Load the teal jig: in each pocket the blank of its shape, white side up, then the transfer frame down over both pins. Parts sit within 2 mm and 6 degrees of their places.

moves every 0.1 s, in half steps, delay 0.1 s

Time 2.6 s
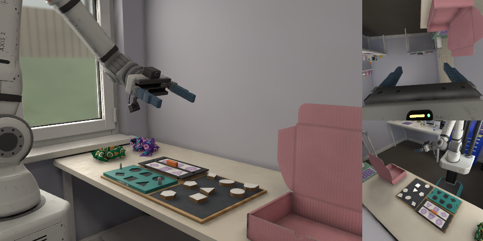C509 R499519442571535438567498575110e408436429

hold
R497500497506506502500
R491500492516514503500
R484502491529524507500
R477504493540532509500
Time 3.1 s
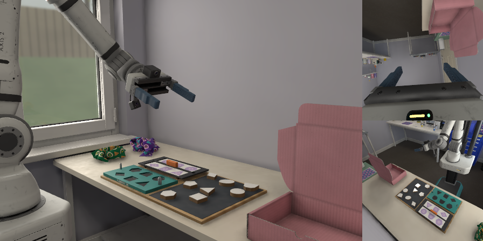C509 R497519440562546436575490565110e407436428

R473506500547536510500
R472510507549538508500
R473512519550538507500
R476514527550538507500
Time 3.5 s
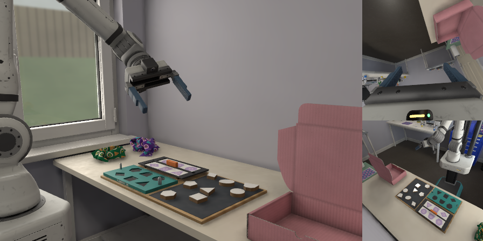C509 R492521442544568441589478541110e404435424

R479512535548538506500
R484512542548538506500
R489514549550538504500
R493514553550538501500
